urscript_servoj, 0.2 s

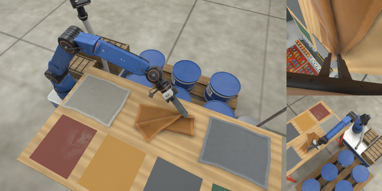R joints -91 33 69 -43 27 3, 346 987 868, 30 81 -50, -76 -11 -64, 20. Camera 801 931 1711, -48 -20 -86, -40 92 1
servoj([-1.5801, 0.5685, 1.1987, -0.7583, 0.4710, 0.0584])
rq_move(215)

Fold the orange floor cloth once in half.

servoj([-1.5804, 0.5555, 1.2047, -0.7483, 0.4765, 0.0477])
